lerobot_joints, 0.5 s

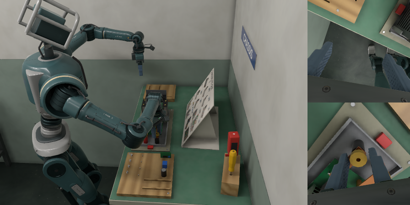R joints 57 33 -71 95 -117 92 117, 457 -142 56, 0 0 -100, -87 -50 0, 33. L joints 102 49 -105 84 -82 84 -160, 524 298 214, 0 0 -100, -24 -97 0, 84. Torso joints 449. Base. Camera 44 -1335 995, 28 81 -51, 94 -35 -4
{"right_j1.pos": 56.5, "right_j2.pos": 33.2, "right_j3.pos": -71.0, "right_j4.pos": 95.1, "right_j5.pos": -117.4, "right_j6.pos": 91.7, "right_j7.pos": 116.9, "right_grip.pos": 30, "left_j1.pos": 101.9, "left_j2.pos": 48.9, "left_j3.pos": -105.3, "left_j4.pos": 84.5, "left_j5.pos": -81.6, "left_j6.pos": 84.3, "left_j7.pos": -159.7, "left_grip.pos": 77, "t1.pos": 449.4, "forward.pos": 0.0, "left.pos": 0.0, "turn_left.pos": 0.0}

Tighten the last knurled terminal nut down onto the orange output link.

{"right_j1.pos": 62.2, "right_j2.pos": 34.9, "right_j3.pos": -78.8, "right_j4.pos": 95.4, "right_j5.pos": -112.9, "right_j6.pos": 87.0, "right_j7.pos": 52.0, "right_grip.pos": 30, "left_j1.pos": 101.9, "left_j2.pos": 48.9, "left_j3.pos": -105.3, "left_j4.pos": 84.5, "left_j5.pos": -81.6, "left_j6.pos": 84.3, "left_j7.pos": -159.7, "left_grip.pos": 77, "t1.pos": 449.4, "forward.pos": 0.0, "left.pos": 0.0, "turn_left.pos": 0.0}
